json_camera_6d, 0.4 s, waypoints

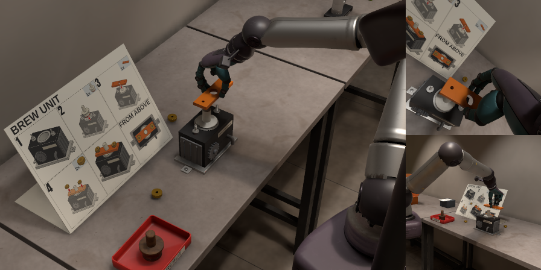R 28 -118 1617, 0 75 66, -83 -37 42, 35, tips 14 22 124, 24 71 125, 6 71 125, -10 42 56, -22 42 51. Base. Camera 1167, 0 -75 -66
{"arm": {"position": [0.028, -0.118, 1.617], "rotation": [-0.558, 0.550, -0.621, -0.830, -0.366, 0.421], "gripper": 0.035, "thumb": [0.014, 0.022, 0.124], "index": [0.024, 0.071, 0.125], "middle": [0.006, 0.071, 0.125], "ring": [-0.010, 0.042, 0.056], "little": [-0.022, 0.042, 0.051]}, "base": [0.000, 0.000, 0.000]}

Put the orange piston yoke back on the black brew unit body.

{"arm": {"position": [0.009, -0.087, 1.605], "rotation": [-0.558, 0.548, -0.623, -0.830, -0.365, 0.421], "gripper": 0.020, "thumb": [0.016, 0.043, 0.119], "index": [0.022, 0.060, 0.123], "middle": [0.005, 0.061, 0.122], "ring": [-0.011, 0.042, 0.057], "little": [-0.022, 0.042, 0.051]}, "base": [0.000, 0.000, 0.000]}
